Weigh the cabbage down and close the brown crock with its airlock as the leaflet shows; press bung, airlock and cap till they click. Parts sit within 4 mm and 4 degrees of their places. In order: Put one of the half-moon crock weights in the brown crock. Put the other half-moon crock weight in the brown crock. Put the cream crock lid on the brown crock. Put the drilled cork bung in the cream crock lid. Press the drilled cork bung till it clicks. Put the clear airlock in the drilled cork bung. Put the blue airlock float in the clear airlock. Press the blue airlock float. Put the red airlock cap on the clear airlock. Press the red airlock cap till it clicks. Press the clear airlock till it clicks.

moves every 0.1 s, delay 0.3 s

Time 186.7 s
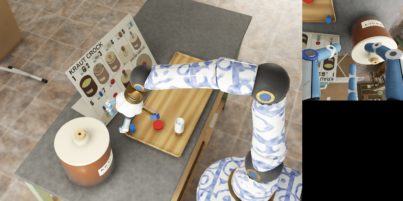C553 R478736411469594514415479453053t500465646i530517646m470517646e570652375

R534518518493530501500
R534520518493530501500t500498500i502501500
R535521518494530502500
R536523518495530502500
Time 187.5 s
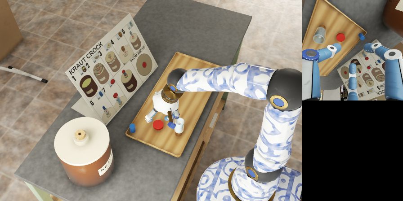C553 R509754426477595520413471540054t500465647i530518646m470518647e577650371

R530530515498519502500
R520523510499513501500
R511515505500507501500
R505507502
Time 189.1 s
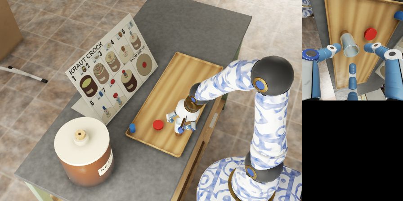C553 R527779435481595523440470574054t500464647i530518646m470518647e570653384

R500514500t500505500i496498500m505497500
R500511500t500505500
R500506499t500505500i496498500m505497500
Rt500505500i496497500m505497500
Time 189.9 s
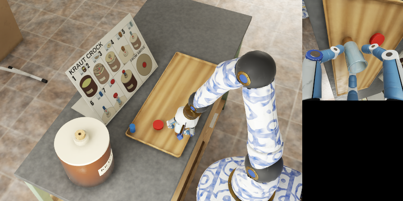C553 R527788435481595524440470574038t500473647i524514646m477513647e564656391

Rt500521489i474485485m527484483
Rt500533480i461477470m539477467
Rt500536477i459476465m541477464
Rt500534478i459476466m540477465
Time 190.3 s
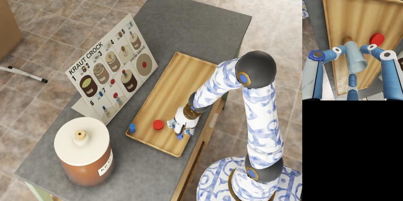C553 R527788435481595524440470574034t500475647i523513646m479512647e564656391

R499499501m540478467
R499493501t500533479m540478466
R500486500
R500478500
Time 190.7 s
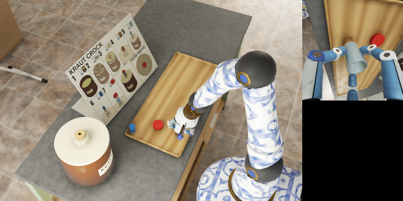C553 R527788435481595523440470574031t500477645i521513645m481511645e564656391

R497471499500499500500
R490467496499497500500
R482465493499496499500
R471463489500494499500
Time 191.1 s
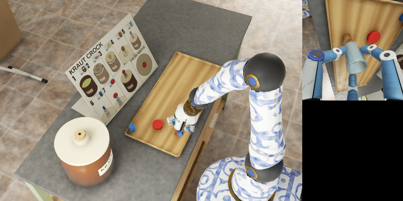C553 R526779435481595524439469573031t500477645i521513645m481511645e570653384

R463462486500492499500
R458463484499490499500
R456465483499489499500
R454467482499489499500
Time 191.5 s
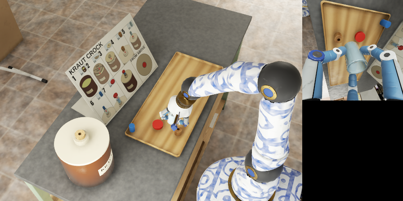C553 R517765431480595522434470569031t500477645i521513645m481511645e574651377

R454469482499489499500t500533480i460474466
R453470482499488499500
R452471481498487499500e483505515
R451473480498487499500
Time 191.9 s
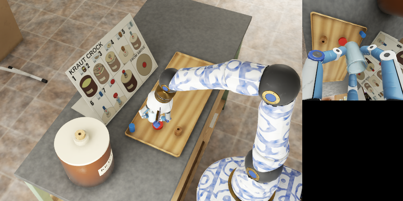C553 R498751424479596518424472558031t500477645i521513645m481511645e573651374

R451474481499488500500
R450476480499489500500
R450479480499489500500
R448482480499490500500
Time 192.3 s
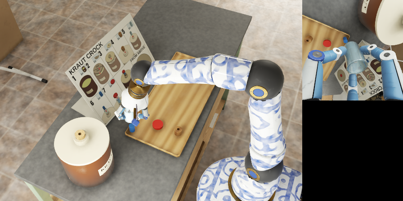C553 R478738416479597512413476544031t500477645i522513645m481511645e565653380

R448485479499491500500
R452490480499492500500
R458495483499494500500
R469499488500496501500
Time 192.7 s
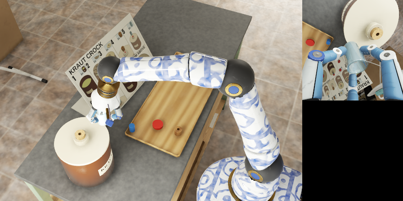C553 R453729406479597507407478529031t500477645i522513645m481511645e546662388

R481502492500498501500
R492501496m540478467
hold
R500500501
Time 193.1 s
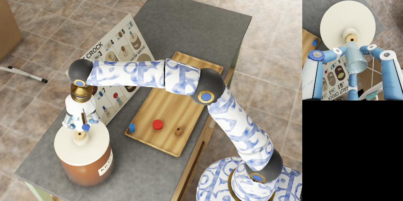C553 R439728401479598505405478523031t500477645i522513645m481511645e533671389

hold
hold
hold
R500502501
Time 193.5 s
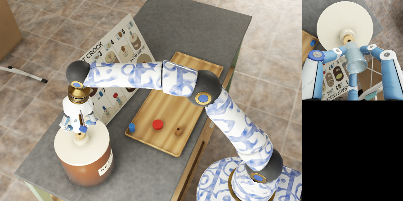C553 R439728401479598505405478523031t500477645i522513645m481512645e533671389

R499505502
R499507502499500500500
R500508502498500501500
R500508501
R500508500
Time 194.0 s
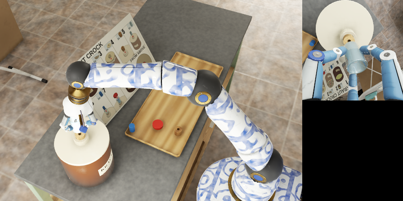C553 R438730401478598505405478523031t500477645i522513645m481512645e533671389

R500508500
R500506500
hold
hold
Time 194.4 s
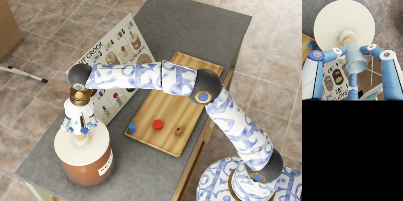C553 R438734401478597503405477523031t500477645i522513645m482512645e533671390

hold
R500503500
R500507500
R500508500
R500507500
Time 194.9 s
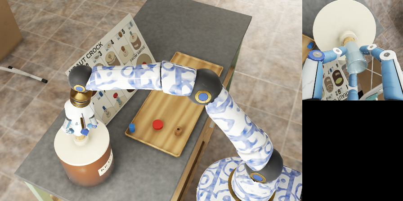C553 R438735401478597503405477523031t500477645i522513645m482512645e533671390

R500507500
R500507500i460475465m539478468
R500509501
R499512501500500499500
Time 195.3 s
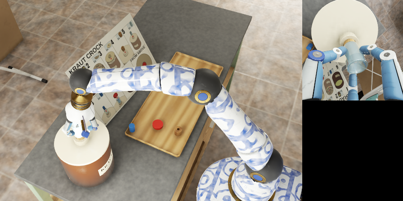C553 R438738401477597503405477523031t500477645i522513645m482512645e533671390

R498514501
R498515501i459476467m539476466
R498515501
hold
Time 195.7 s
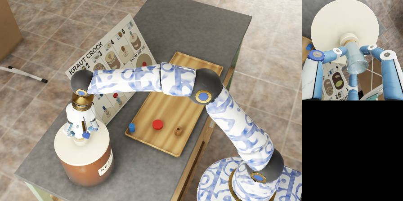C553 R438739401477597504406477523031t500478645i522513645m482512645e533672390

R498510501
R498506501
R498504501
R499502501
hold
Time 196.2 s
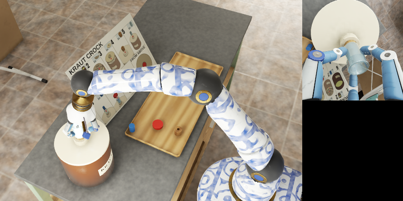C553 R438739401477597503405477523030t500478644i522514645m482513645e533672390

R499502500
hold
hold
R500499501t500528484i464479474m534479473
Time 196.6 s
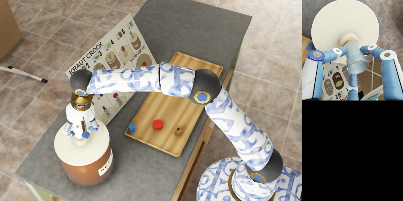C553 R438738401478598503405478523030t500478645i522513645m482512645e533672390

R500497501t500523489i470482482m528482481
Rt500517493i476486488m522486488
Rt500514494i481489491m517489491
R500498500t500512495i483491493m515491493
Rt500511496i485492494m513492494
Rt500508497i489495496m510495496
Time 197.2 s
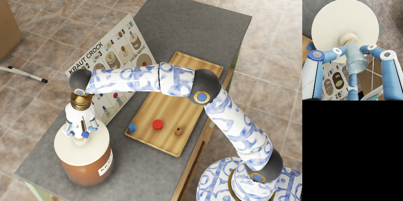C553 R438738401478598503405478523032t500476646i523513646m481512646e533672390

Rt500503499i496498499m504498499
Rt500500499i500500499m500500499
Rt500499500i501501500m499501500
Rt500499499i501501499m499501499
Rt500498500i501501500m498501500
Rt500495500i504503500m494503500
Rt500492500i506504500m491504500
Ri505503500m492504500
Rt500496500i502501500
hold
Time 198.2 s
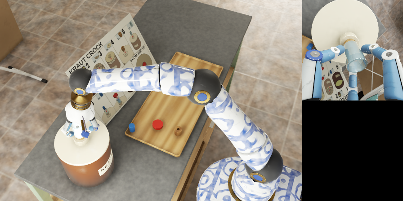C553 R438738401478598503405478523043t500471646i527515646m476514646e533672390

hold
R500494500
R501486500
R501477500
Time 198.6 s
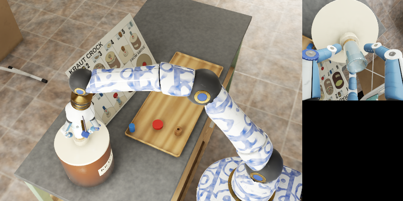C553 R438738401478598503405478523053t500465646i530517646m470517646e533672390

R502471501
R505469504500501500500
R510471509501502501500t500499500
R519480516501502502500t500504500i494497499m506497499
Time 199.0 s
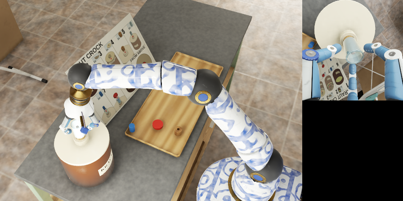C553 R438730401478597503405478523053t500465646i530517646m470517646e533671390

R527492523502503503500t500501500i499499500m501499500
R534510530503505504500t500506499i492495498m508495498e540477503
R537525533504507506500t500516495i480488492m520488492
R536537532503508505500t500501500i498499500m501499500
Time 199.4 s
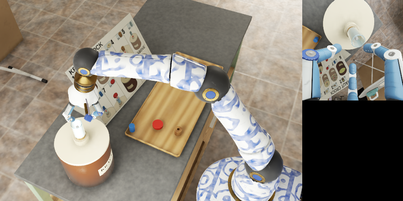C553 R446720408475597506407474526048t500467646i527516646m473516646e541665389

R533544529502509504500t500509498i489494496m510494497
R529549527501509502500t500494503i509506504m491506504
R526551524500509500500t500498502i506504503m495503503
R523554522500509499500
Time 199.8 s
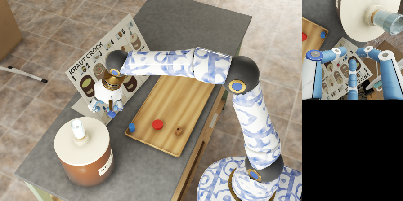C553 R461735421469594513413466535029t500474644i518510644m481511644e556658388

R520556521499508499500
R518556519499507499500
R518556518500507499500
R515551514500506500500
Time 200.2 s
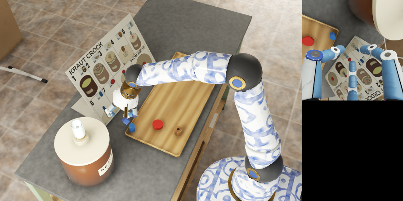C553 R471758431471594516418466546039t500472646i524514646m477513646e555659393

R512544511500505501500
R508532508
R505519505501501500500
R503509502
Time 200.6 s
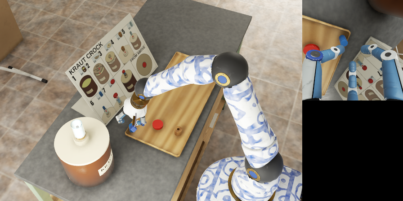C553 R478780437472594518422467553039t500472646i524514646m476513646e548665399

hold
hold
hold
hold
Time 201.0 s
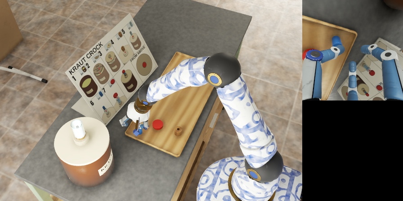C553 R479785439472594519423467554039t500472646i524514646m476513646e546667401

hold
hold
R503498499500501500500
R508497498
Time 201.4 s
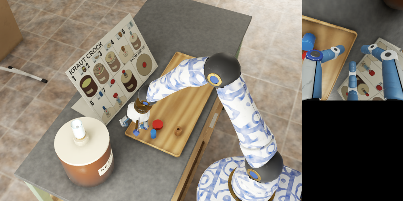C553 R479785438472594519423467554039t500472646i524514646m476513646e546667400

R517495496500501500500
R524495494499502499500
R527498493499503499500
R526502493499503499500
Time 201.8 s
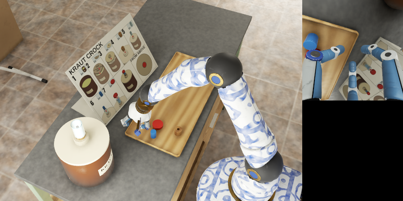C553 R483784438473594519423466555039t500472646i524514646m476513646e548665399

R519505495
R511505498500501499500
R505503499
R501501499
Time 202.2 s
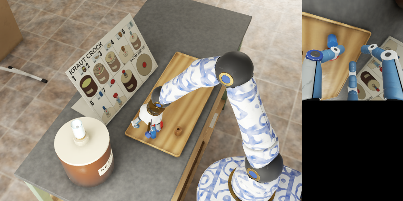C553 R492784435474595519425467558039t500472646i524514646m476513646e553662397

hold
hold
hold
hold
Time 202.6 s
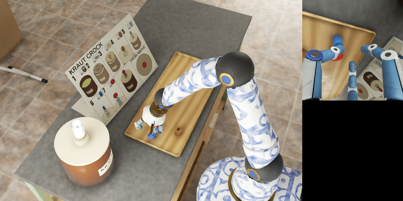C553 R494785434475595520425468558039t500472646i524514646m476513646e553662396

R507499498
R513498496500501499500
R516499495499502499500
R514501496
R508502498
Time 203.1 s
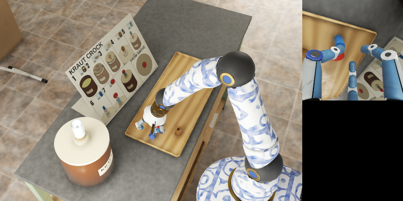C553 R497785434475595520425468558039t500472646i524514646m476513646e554661395

hold
hold
hold
hold
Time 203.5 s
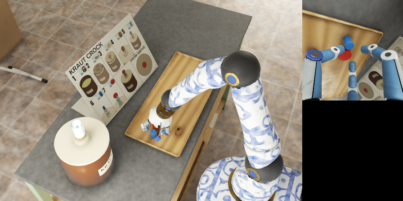C553 R501786432476595519426469560039t500472646i524514646m476513646e556660394

hold
R500504500
R500510500
R500515500
R500517500t500502500i498499500m502499500
R500515500t500505500i496497500m504498500
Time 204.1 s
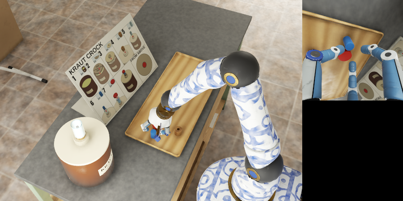C553 R501787432476595519426469560039t500472646i524514646m476513646e555660395

R500512500
R501507500t500504500i496497500m504498500
Rt500504500i496498500m504498500
Rt500504500i496498500m504498500
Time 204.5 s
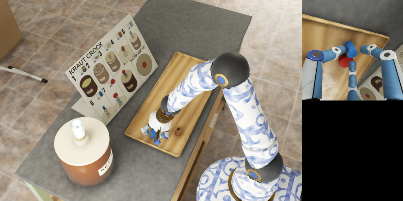C553 R501794432476595519426470560032t500476646i521512647m479512646e549664397

Rt500504500i496498500m504498500
Rt500504500i496498500m504498500
Rt500502500i498499500m504497500
Rt500502499i496498498m503498498
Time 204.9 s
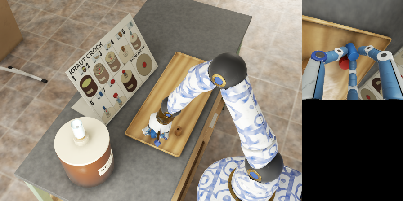C553 R501795432476595519426469560024t500480646i518510647m483510647e549664397

Rt500505498i492495496m507496496
Rt500506497i491495495m508495495
Ri492495496m508496496
R500499500t500506497m507497497
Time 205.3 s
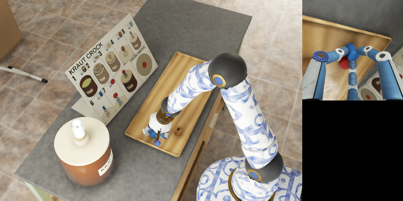C553 R501794432476595519426469560021t500481647i516510647m484509647e549664397

R500493500i493496497
R499486500
R497474498500499500500
R494463497500498499500
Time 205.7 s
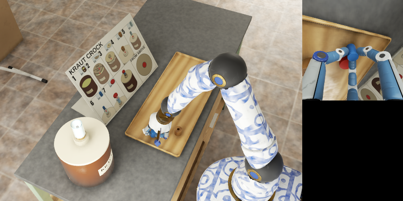C553 R501793432476595519426469560019t500482646i515509646m485508646e550663397

R488453493500496499500e528486487
R482450489499495499500
R477448488499493498500
R474449486499492498500
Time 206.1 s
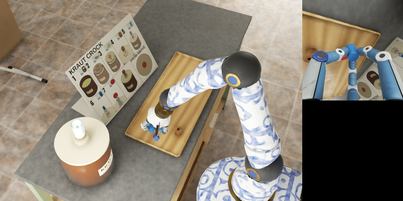C553 R498779431476595519424470557019t500482646i516509646m485508646e559658392

R472451484499492498500
R470452484499492498500
R468454483498491498500
R467455482498491498500
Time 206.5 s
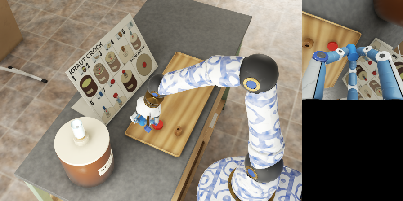C553 R488757425477596516418472550019t500482646i515509646m485508646e565654385

R466457482499491498500
R465459482499492498500
R462461481498492499500
R459464479498492499500
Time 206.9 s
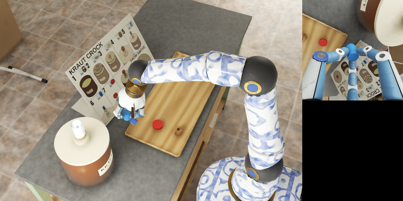C553 R476740419478597512412475541019t500482646i515509646m485508646e563655384

R456469478499493499500
R454475478499493499500
R456485479499494499500
R459494482499496499500
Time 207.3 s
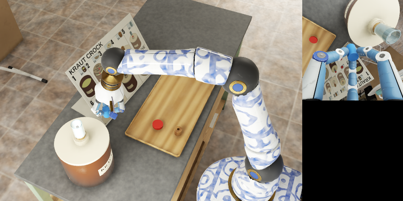C553 R457722409480598507407479530019t500482646i515509646m485508646e549661389

R469501487500498500500
R481505492
R492503496500499501500
hold
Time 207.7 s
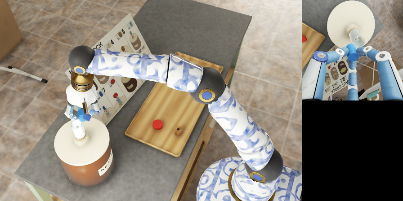C553 R440718402481598505405481524019t500482646i515509646m485508646e532672389

hold
hold
R499502500499500500500i494495496
R498504500
R498506500498500499500
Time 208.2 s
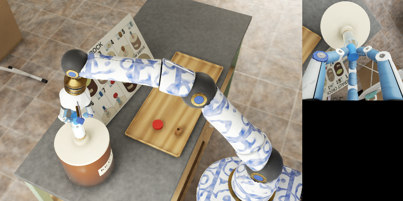C553 R438719401481598504405480523019t500482646i515509646m485508646e530673389

R499507499
R499507499499500499500
R500507500
R500507500
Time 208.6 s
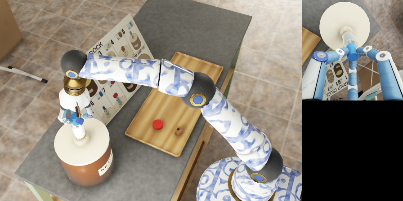C553 R438721401481598502405481524019t500482646i516508646m485509646e529675390

R500507500
R500505500
R500504500
hold
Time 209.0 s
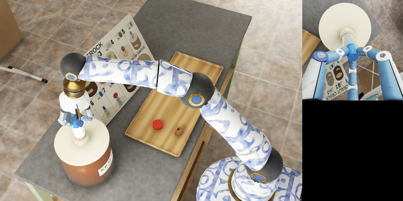C553 R438724401482598502404482524019t500482646i516508646m485509646e529675390

hold
Rt500506497i493496497m506496497
hold
Rt500505498i495497498m505497498
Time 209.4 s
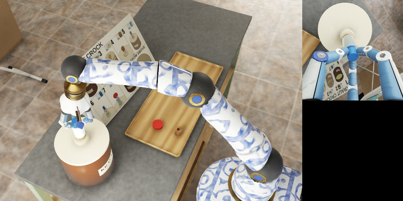C553 R438726401482598502404482524019t500482646i516508646m485509646e529675390

Rt500502499i498499499m502499499
Rt500499500i501500500m500501500
Rt500499500m499501500
Rt500498500i502501500m498501500
